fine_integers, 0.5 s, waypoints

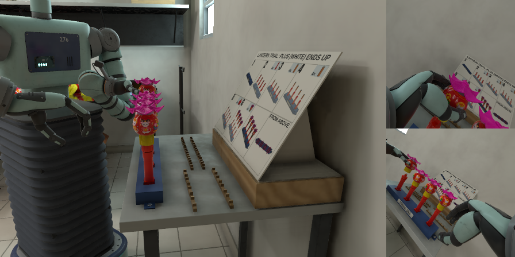R 622 -248 957, -2 45 -89, 47 79 39, 30, tips 13 18 105, 18 60 105, 4 61 105. L 453 103 984, 98 -9 -18, -10 -100 0, 50, tips 13 -7 104, 18 -69 105, 3 -70 105. Base. Camera 1096 -492 1107, -58 76 -28, 79 61 0
62196,-24765,95732,-7090,-28490,-6699,3049,1303,1755,10454,1806,6047,10535,391,6083,10541,45298,10265,98418,23612,-1106,19710,4988,1293,-691,10446,1785,-6922,10547,321,-6955,10543,0,0,0

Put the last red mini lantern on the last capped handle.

62196,-24774,95732,-7090,-28491,-6695,3031,1312,1705,10458,1805,5995,10535,393,6041,10537,45393,10283,98246,23461,-813,20202,3519,1279,-1773,10363,1705,-6253,10456,384,-6500,10468,3,-1,0
